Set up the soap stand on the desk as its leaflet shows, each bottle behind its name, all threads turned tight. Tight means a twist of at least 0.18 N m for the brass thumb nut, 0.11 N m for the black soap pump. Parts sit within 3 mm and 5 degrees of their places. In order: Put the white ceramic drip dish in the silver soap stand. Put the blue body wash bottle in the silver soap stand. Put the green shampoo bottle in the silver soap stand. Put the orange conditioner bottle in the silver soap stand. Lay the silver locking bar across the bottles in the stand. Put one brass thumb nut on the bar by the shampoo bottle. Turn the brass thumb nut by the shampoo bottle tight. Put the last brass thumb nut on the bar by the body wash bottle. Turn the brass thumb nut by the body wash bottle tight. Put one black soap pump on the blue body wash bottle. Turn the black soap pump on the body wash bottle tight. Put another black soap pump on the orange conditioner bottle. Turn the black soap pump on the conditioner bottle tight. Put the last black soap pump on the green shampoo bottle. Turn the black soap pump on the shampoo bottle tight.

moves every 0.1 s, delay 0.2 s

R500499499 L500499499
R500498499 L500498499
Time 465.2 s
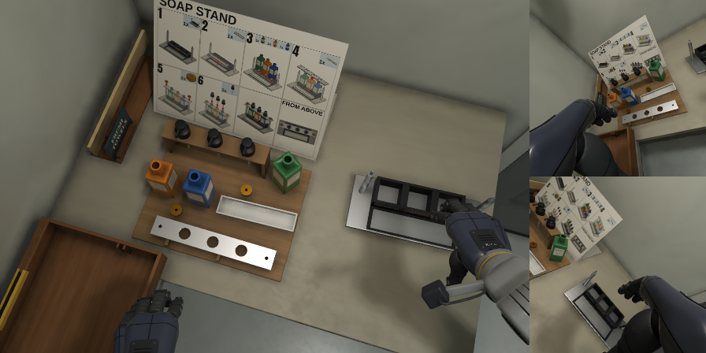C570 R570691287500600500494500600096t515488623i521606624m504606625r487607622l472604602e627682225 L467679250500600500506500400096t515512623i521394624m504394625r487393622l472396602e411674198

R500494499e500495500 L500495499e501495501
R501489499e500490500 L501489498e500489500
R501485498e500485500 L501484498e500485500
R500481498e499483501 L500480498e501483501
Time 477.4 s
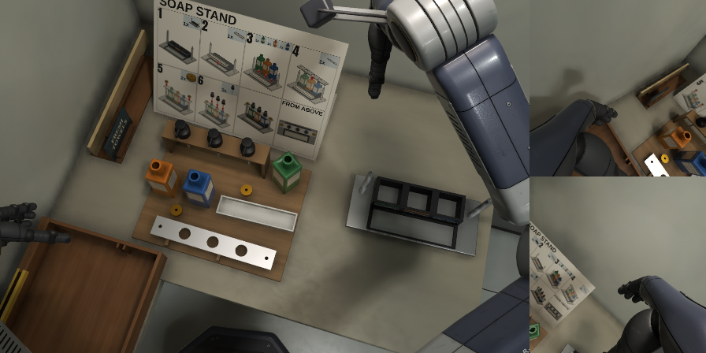C570 R537636341500600500511500599096t515488623i521606624m504606625r487607622l472604602e583627270 L407699299559575530576461447096t515512623i521394624m504394625r487393622l472396602e431700219

R492499501
hold
hold
hold
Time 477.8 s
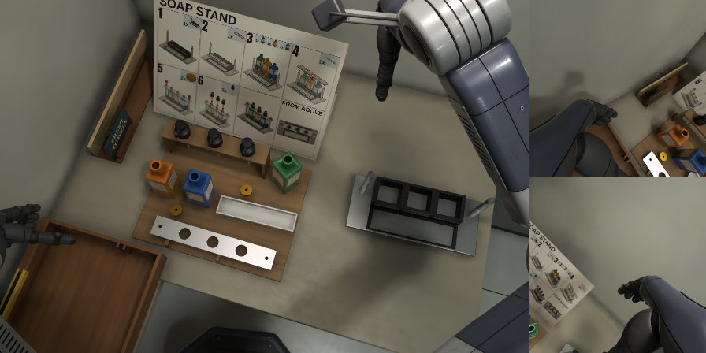C570 R536636341500600500511500599096t515488623i521606624m504606625r487607622l472604602e583627270 L406700299559575530576461448096t515512623i521394624m504394625r487393622l472396602e431700219

hold
hold
R499501499 L500501499
R498506499e499507501 L498507499e499507501
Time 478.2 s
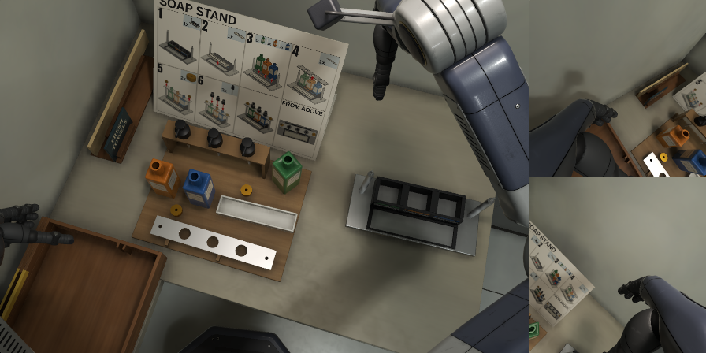C570 R537636341500600500511500599096t515488623i521606624m504606625r487607622l472604602e583627270 L407699299559575530576461447096t515512623i521394624m504394625r487393622l472396602e431700219

R498514499e499515501 L498515499e499516502
R499521499e500521500 L500521499e500521500
R500524499e500524500 L500524500e501520497
R501524499e500524500 L500524499e502519497
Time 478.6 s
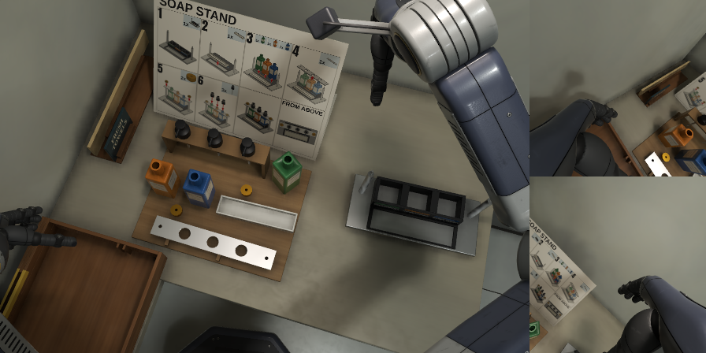C570 R537642341500600500511500599096t515488623i521606624m504606625r487607622l472604602e583633270 L406706299559575530576461447096t515512623i521394624m504394625r487393622l472396602e431706219

R500520498e500521500 L500521498e501520499
R499519498e500520500 L500520499e499521500
R499518499e499519501 L499518499e498521502
R499513499e499515502 L499513499e496522506
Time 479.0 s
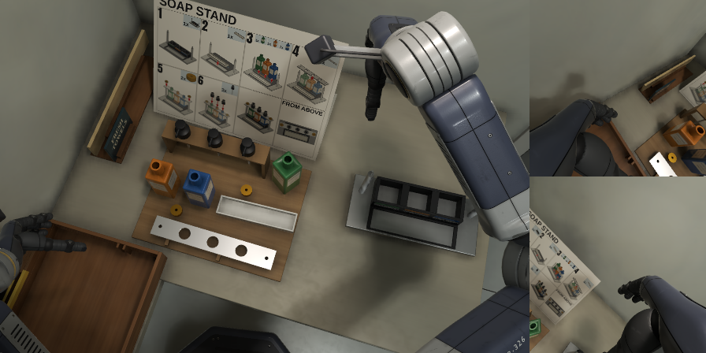C570 R537652341500600500511500599096t515488623i521606624m504606625r487607622l472604602e583643270 L407716299559575530576461447096t515512623i521394624m504394625r487393622l472396602e432714217

L500506499e496514506
Le498504503
hold
hold
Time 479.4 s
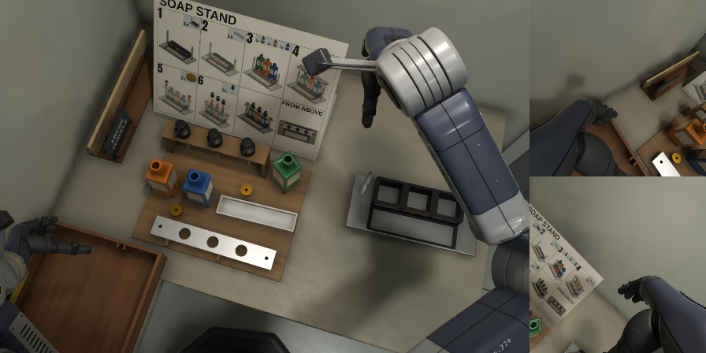C570 R537655341500600500511500599096t515488623i521606624m504606625r487607622l472604602e583647270 L406719299559575530576461447096t515512623i521394624m504394625r487393622l472396602e431720219

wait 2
Rr500499500
Ri501500500m501500500r500480501l501492504
Ri502500500m502500500r501448487l503463506
Ri502500500r502438457l507439486
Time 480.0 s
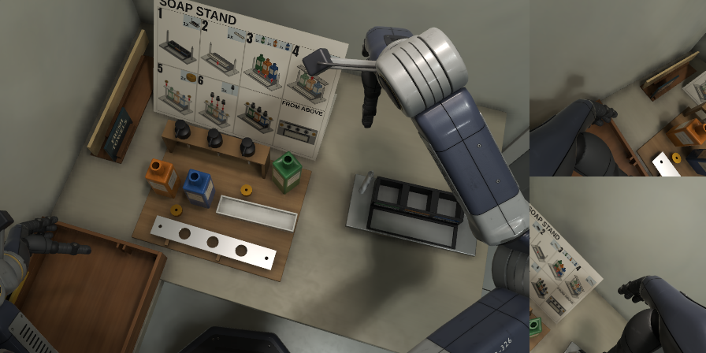C570 R537656341500600500511500599096t515488623i521606624m504606625r487605622l472604602e583647270 L406719299559575530576461447096t515512623i521394624m504394625r487393622l472396602e431720219

Rr502460447l506448460
Rl504475456
Rr501499488
Rr500500498
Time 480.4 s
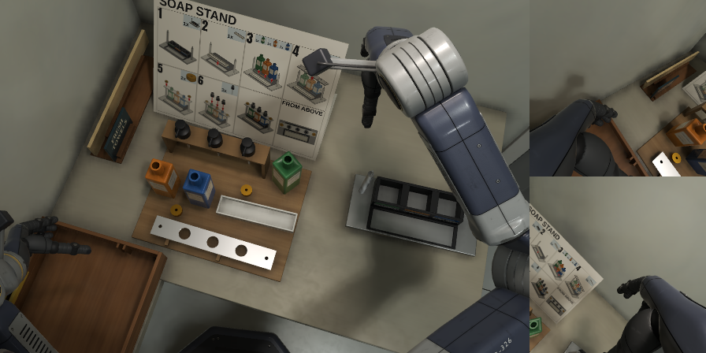C570 R537656341500600500511500599096t515488623i523606624m506606625r489540575l479539578e583647270 L406719299559575530576461447096t515512623i521394624m504394625r487393622l472396602e431720219

R499501499t500504501i500493501m500496500r500500497l500501495
R497506497t500512501i500485501m500488500
R494512495i501486501m500488500
R489523493500501500500t500513500i501489500m500488500
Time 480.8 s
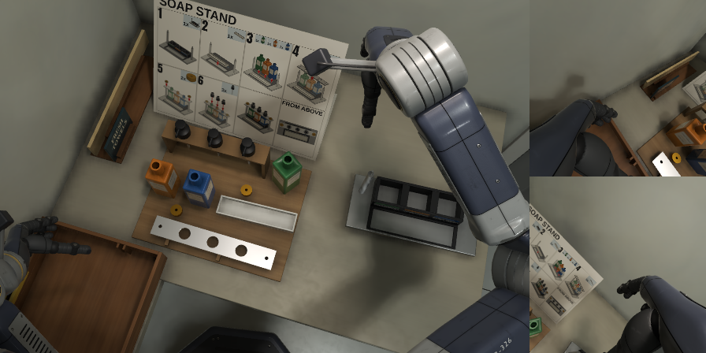C570 R537656341500600500511500599096t515490624i523600625m506604625r490540567l478539561e583648270 L406719299559575530576461447096t515512623i521394624m504394625r487393622l472396602e431720219

R483533491500502500500t500512500i500489500m500488500
R479540489500502500500t500513500i500489500m500488500e498522499
R478544488t500513500i500489500m501488500e499523497
R478546487500502500500t500511500i500488500m501488500e496525498 L499500499
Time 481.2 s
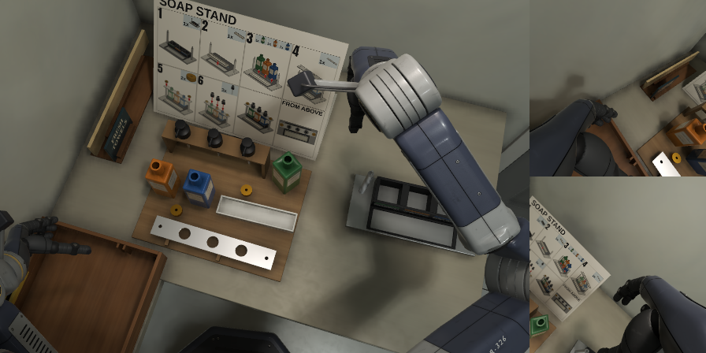C570 R531668338500600500513500599063t515507624i524583626m506587625r490540566l478539560e583656270 L406719299559575530576461447096t515512623i521394624m504394625r487393622l472396602e431720219

R478546487t500510500i500487500m500488500e493527499
R478545488500502500500t500509500i500489500m500488500e493525499
R478545488500502500500t500509500m500495500e491524499
R477546487500502500500t500508500m500495500e490524499
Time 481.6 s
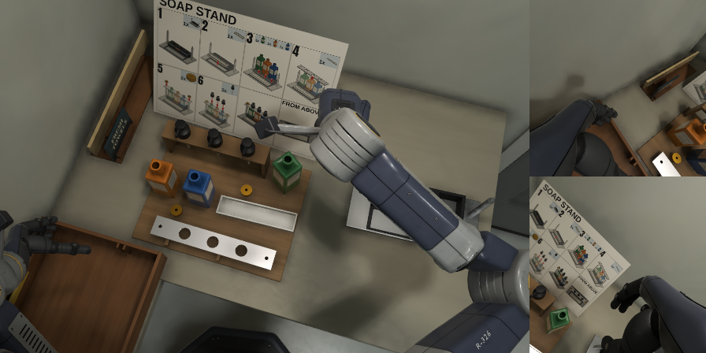C570 R521689333500600500515500599034t515521624i524568626m506571625r490540566l478539560e580667269 L406719299559575530576461447096t515512623i521394624m504394625r487393622l472396602e431720219

R478546487t500503500m500496500e489525498
R478546488500502500500i500499500m500499500e488524499
R478546488t500505499i499496499m500497499r500500499l501500499e486523499
R478546488501502500500t500502500i500500499m500499500r501500500l501500500e485523498
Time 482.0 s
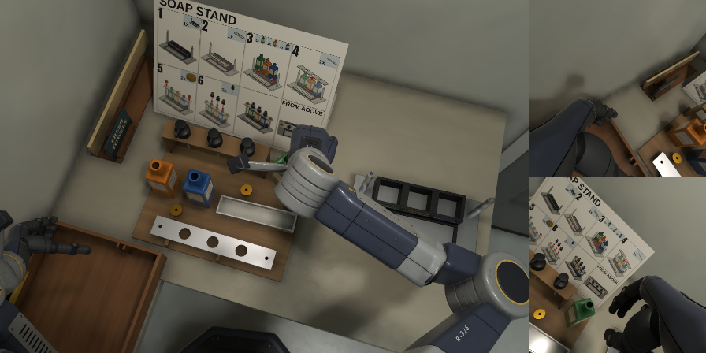C570 R512710328500600500518500598020t515529624i524564626m506564626r490540566l478539560e575678268 L406720299559575530576461447096t515512623i521394624m504394625r487393622l472396602e431720219

R478545487501502500500t500504499i500499499m500497499r500500499e484522498
R479545487500502500500t500499500i500502500m500500501r500500501e483521498
R479545488500502500500m500501500e482521497
R480542489i500501501e482519497
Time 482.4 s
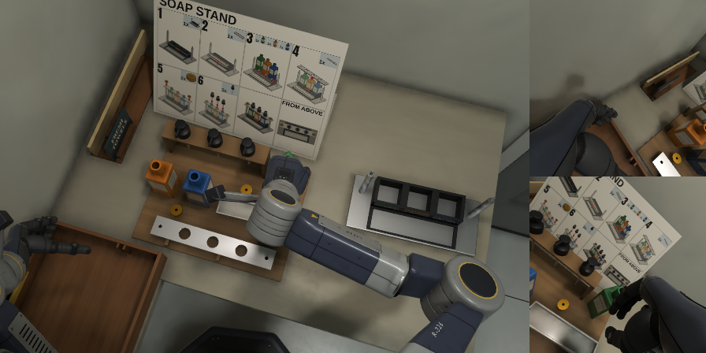C570 R502730323500600500521500598015t515532624i524562625m506563625r490540566l479539559e568688267 L406719299559575530576461447096t515512623i521394624m504394625r487393622l472396602e431720219

R482537490500501500500e483516497
R488526492500502500500e487511498
R493515495m500499500
R497507497
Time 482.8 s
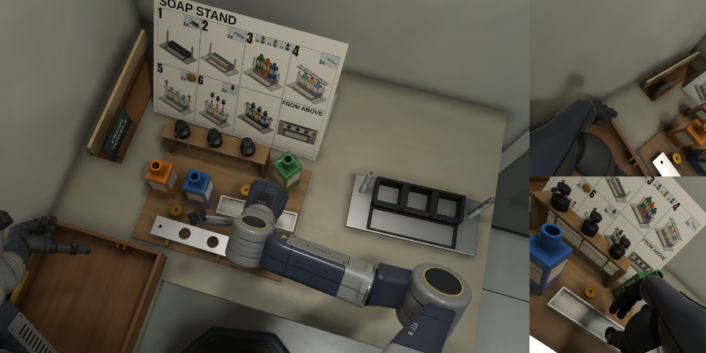C570 R493748318500600499523500597018t515530624i524563626m506564625r490540567l479539560e561695266 L406719299559575530576461447096t515512623i521394624m504394625r487393622l472396602e431720219

R499502498
hold
hold
hold
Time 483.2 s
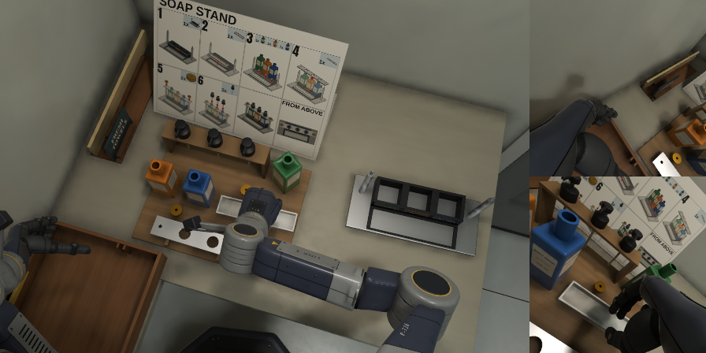C570 R492751317500600500524500597018t515530624i524563626m506563625r490540567l479539560e560696266 L406720299559575530576461447096t515512623i521394624m504394625r487393622l472396602e431720219

hold
R500498499
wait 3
R500505499
R500511499
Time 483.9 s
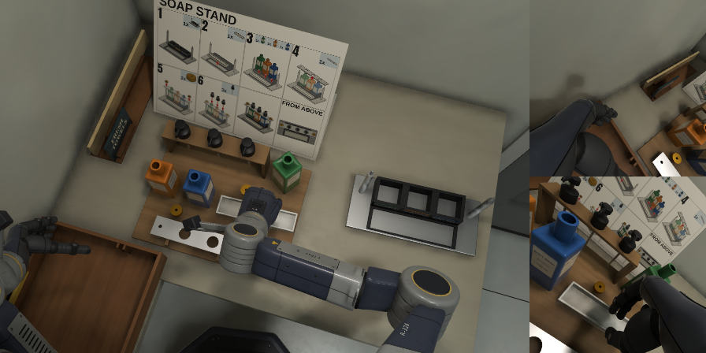C570 R492751317500600500524500597018t515530624i524563626m506563625r490540567l479539560e560696266 L406719299559575530576461447096t515512623i521394624m504394625r487393622l472396602e431720219

R500518499
R501523499
R501520499e498504497
R500513499t500503500i500495499m500496500e499501500
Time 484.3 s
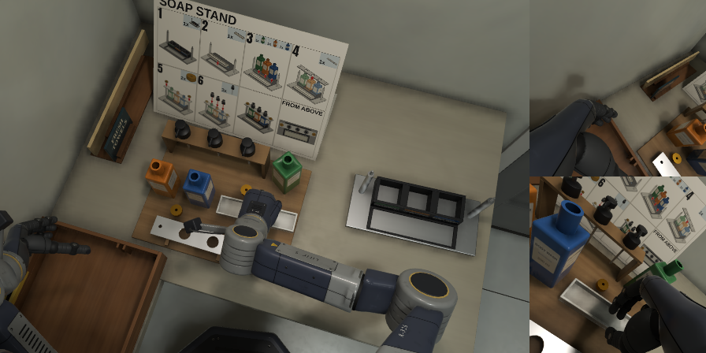C570 R492757317500600500524500597018t515530624i524563626m506563625r490540567l479539560e559698264 L406720299559575530576461447096t515512623i521394624m504394625r487393622l472396602e431720219

R500506499t500504500i500494499m500495500
Ri500495500m500495500
Rt500503500i500496500m500495500
Rt500503500i500496500m500495500
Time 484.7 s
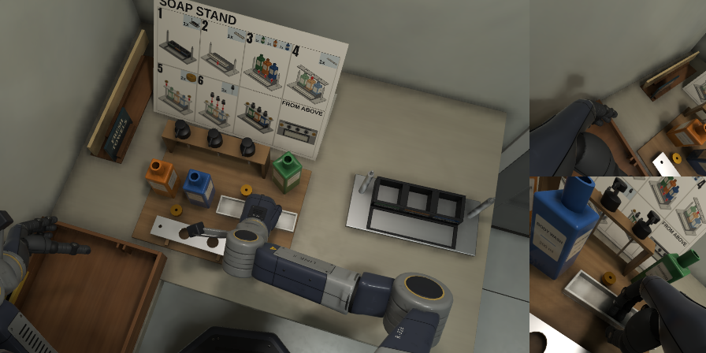C570 R492762318500600500524500597010t515533624i524558625m506559625r490540567l479539560e559698264 L406720299559575530576461447096t515512623i521394624m504394625r487393622l472396602e431720219

Rt500503500i500495500m500495500
Rt500503500i500495500m499500500
Rt500503500i500501500m500501500
Rt499500500i500499500m500499500
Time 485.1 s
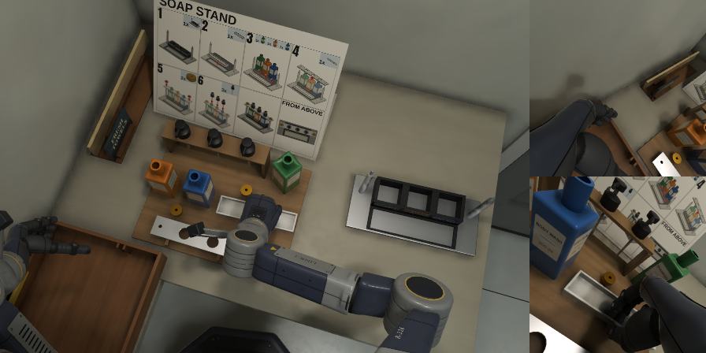C570 R492762318500600500524500597003t515537624i524554626m507554626r490540567l479539560e559698264 L406720299559575530576461447096t515512623i521394624m504394625r487393622l472396602e431720219

Rt500506498i499496498m500495498r500500499l500500499
Rt501511496i498492497m499492497r500500497l500500497
Rt502516494i498490496m499491496
Ri498491497r500500497l501500497
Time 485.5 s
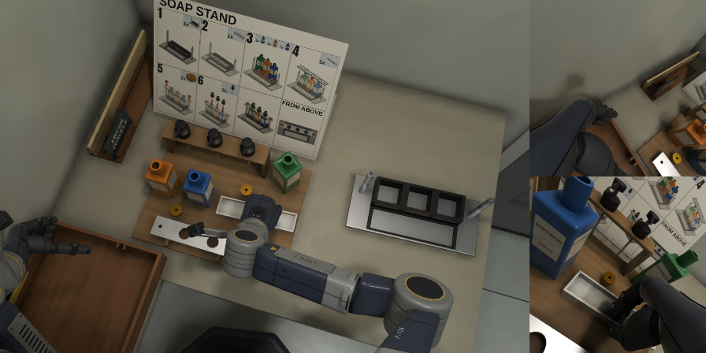C570 R492762318500600500524500597000t515538624i524553625m506553625r490540565l479539558e559698264 L406720299559575530576461447096t515512623i521394624m504394625r487393622l472396602e431720219

Rr500500497
Rr500500497l501501498
Rr500500497l500500498
R499499499
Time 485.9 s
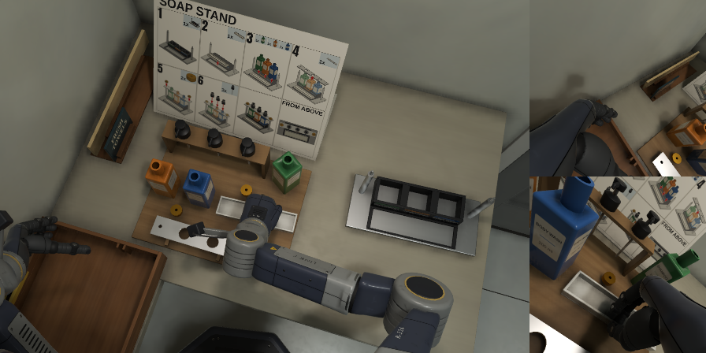C570 R492762318500600500524500597000t515538624i524552625m506553625r490540561l479540555e559698264 L406719299559575530576461447096t515512623i521394624m504394625r487393622l472396602e431720219

R499494499r500500497l500500498
R500486499
R501473499
R501462499r500501499l500501499e505490508
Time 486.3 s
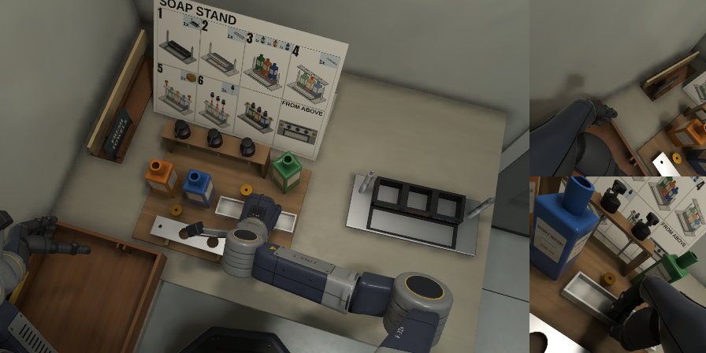C570 R492759317500600500524500597000t515539624i524553626m506553625r491540558l479540553e559698264 L406720299559575530576461447096t515512623i521394624m504394625r487393622l472396602e431720219

R500453500e504486512
R501449500e504485512
R508450498r499501499l500501499e509484509
R518455497e516485503
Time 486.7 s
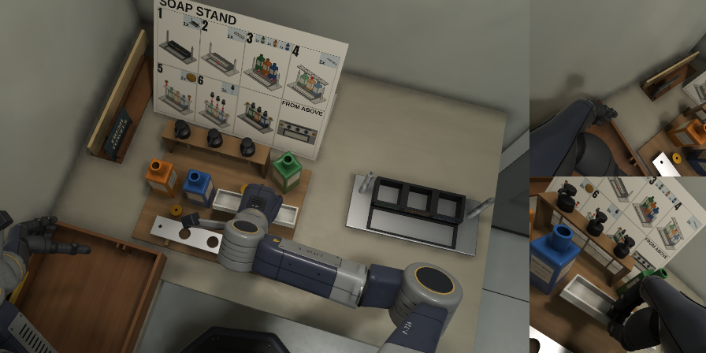C570 R492740318500600500524500597000t515539624i524553626m506553626r491541557l479541552e561693268 L406719299559575530576461447096t515512623i521394624m504394625r487393622l472396602e431720219

R533470497e527489488
R545487496r500502499e536493473
R550500495e539494464
R550508495e536494459
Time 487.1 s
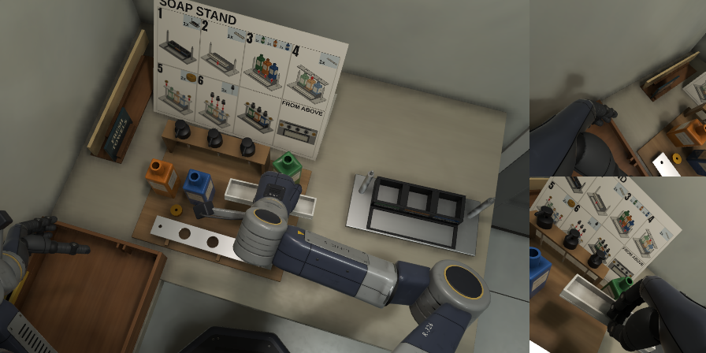C570 R506727317500600500524500597000t515539624i524553626m506553626r490542556l478542551e573688263 L406719299559575530576461447096t515512623i521394624m504394625r487393622l472396602e431720219

R550510495e533494455
R550510495e528491455
R549510495e524489456
R549510495e520487458
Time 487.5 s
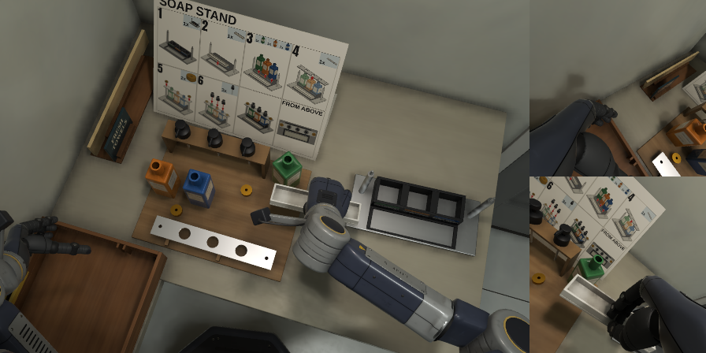C570 R528731315500600500524500597000t515539624i524553626m506553626r490543556l478542551e587685244 L406719299559575530576461447096t515512623i521394624m504394625r487393622l472396602e431720219

R550511495e516487460
R550510495e513485463
R549510495e511484467
R549511496500499500500e508484472
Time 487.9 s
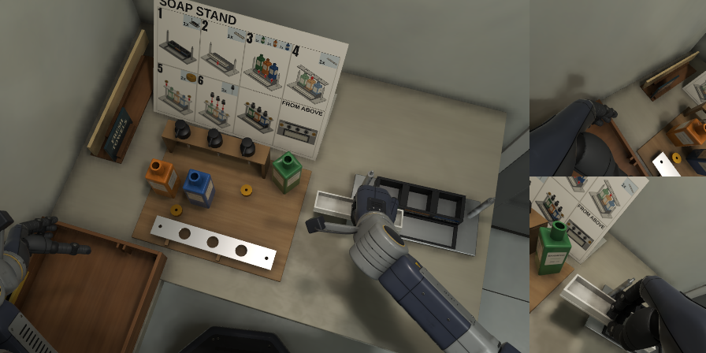C570 R551736313500600500524500597000t515539624i524553626m506553626r490543556l478542551e595679226 L406719299559575530576461447096t515512623i521394624m504394625r487393622l472396602e431720219

R548513496e506486476
R546516496e504488482
R536523496e500498489
R524528497e498505495
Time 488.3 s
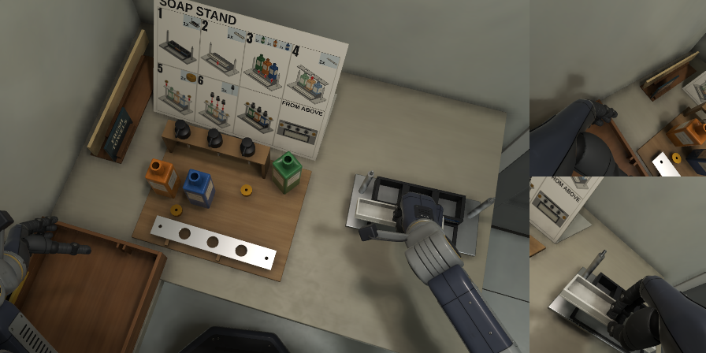C570 R572743311500600499523501597000t515539624i524553626m506553626r490543556l478542551e597672215 L406719299559575530576461447096t515512623i521394624m504394625r487393622l472396602e431720219

R511524498e497508499
R503515499501500499500e497508500
R499508499e497507500
R499503499
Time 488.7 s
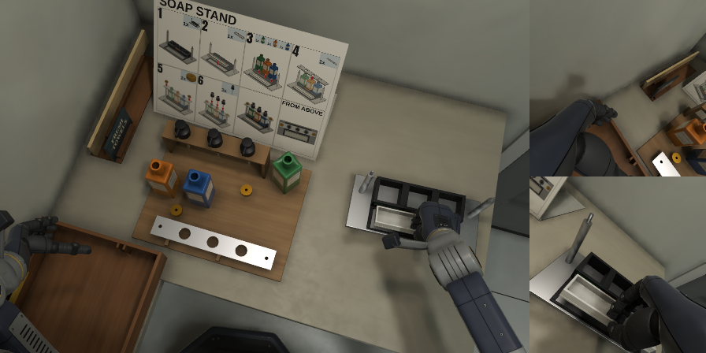C570 R579754311500600500523500597000t515539624i524553626m506553626r490543556l478542551e596675214 L407719299559575530576461447096t515512623i521394624m504394625r487393622l472396602e431720219

R500500499
hold
R499499500
hold
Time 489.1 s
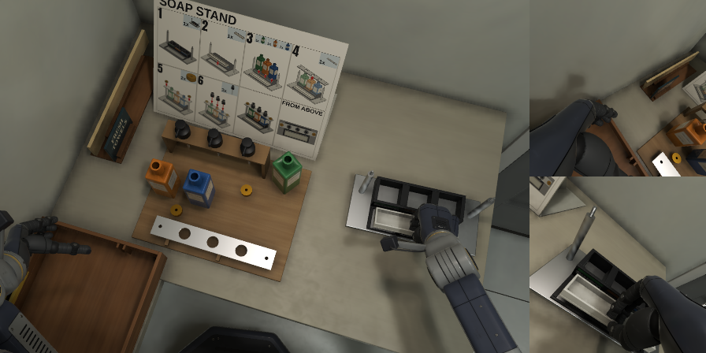C570 R580755310500600500523500597000t515539624i524553626m506553626r490543556l478542551e596676214 L406719299559575530576461447096t515512623i521394624m504394625r487393622l472396602e431720219

R499499499
hold
hold
hold
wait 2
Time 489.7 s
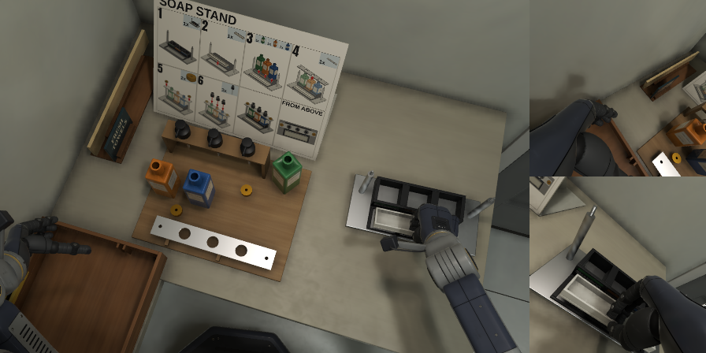C570 R579755310500600500523500597000t515539624i524553626m506553626r490543556l478542551e596676214 L406719299559575530576461447096t515512623i521394624m504394625r487393622l472396602e431720219

R498499499t502514495i497490496m500491495
hold
R498498499
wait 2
R500503501501499503500
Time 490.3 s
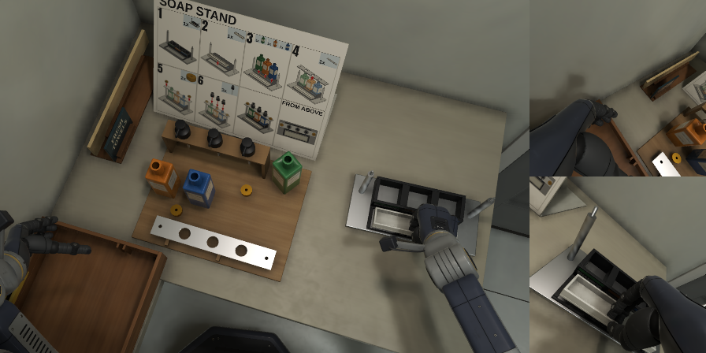C570 R579755310500600500523500597000t515539624i523553626m507553625r490543556l478542551e596676214 L406719299559575530576461447096t515512623i521394624m504394625r487393622l472396602e431720219

R501507502501498506500
R501509501501498504500
R500510500
R499508499
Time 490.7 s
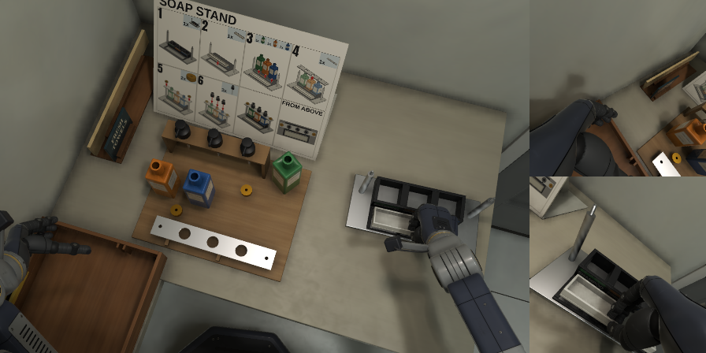C570 R579758311495600501521500598000t515539624i523553626m507553625r490543556l478542551e596675216 L406719299559575530576461447096t515512623i521394624m504394625r487393622l472396602e431720219

R500505499
R500503499
Ri499492497m499494497
hold
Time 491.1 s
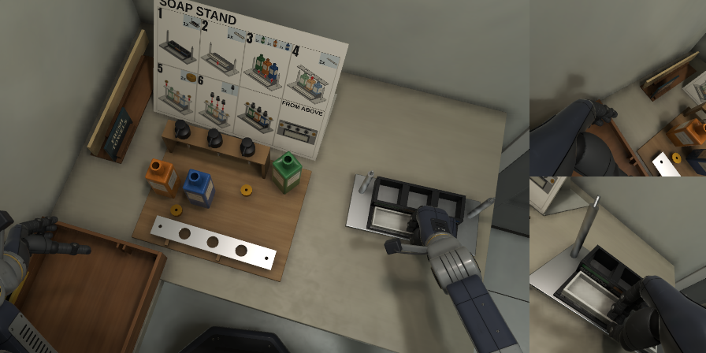C570 R579760311495600502521499598000t515538624i523552625m507551625r490543556l478542551e595677216 L406719298559575530576461447096t515512623i521394624m504394625r487393622l472396602e431720219

hold
R499496499
R499491499
R499487499
R499486498
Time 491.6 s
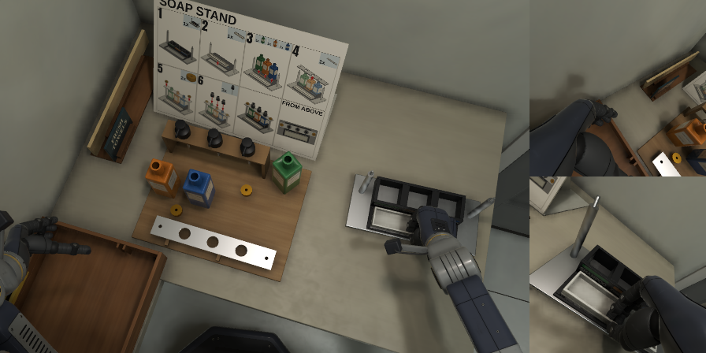C570 R579760311495600501521500598000t516538624i524552626m507552625r490543556l478542551e596676215 L406720299559575530576461447096t515512623i521394624m504394625r487393622l472396602e431720219

hold
R499496499
hold
R499499500
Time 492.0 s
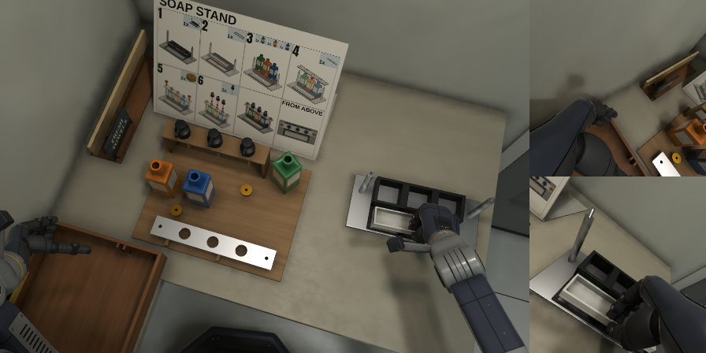C570 R579756311495600501521500598000t516538624i524552626m507552625r490543556l478542551e597674215 L406719299559575530576461447096t515512623i521394624m504394625r487393622l472396602e431720219

hold
hold
R500502500500500499500
R501505500500500498500
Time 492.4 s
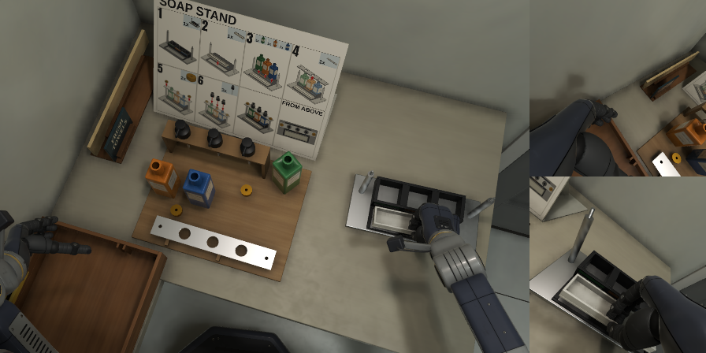C570 R579756311495600501521500598000t516538624i524552626m507552625r490543556l478542551e597674215 L406719299559575530576461447096t515512623i521394624m504394625r487393622l472396602e431720219

R500507500
R499507499
R499505499
R500504499
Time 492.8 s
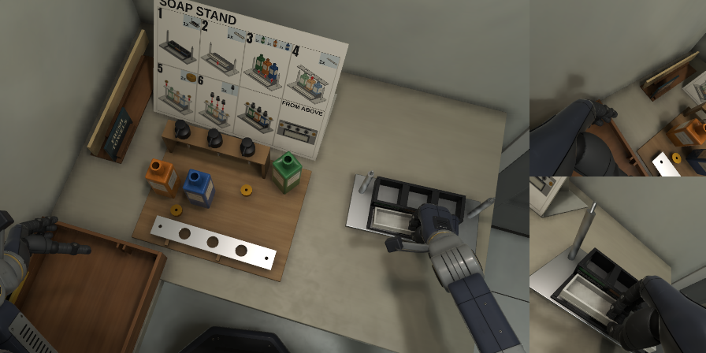C570 R580759311496600501521500598000t516538624i524552626m507552625r490543556l478542551e596677215 L406719299559575530576461447096t515512623i521394624m504394625r487393622l472396602e431720219

hold
hold
hold
R499494500
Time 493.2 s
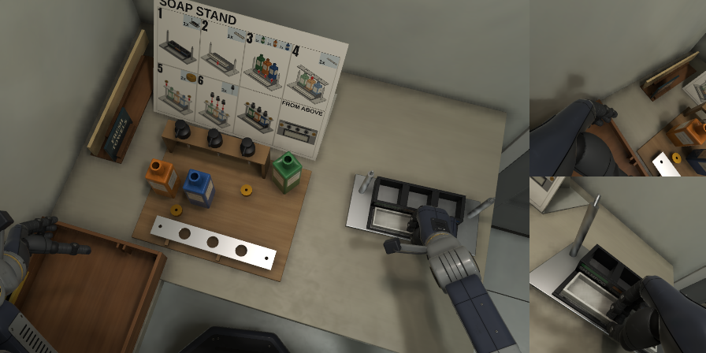C570 R580760311496600501521500598000t516538624i524552626m507552625r490543556l478542551e595677215 L406719299559575530576461447096t515512623i521394624m504394625r487393622l472396602e431720219

R499489500
R499486499e505488501
R499487499e505488501
R499492499e503493501
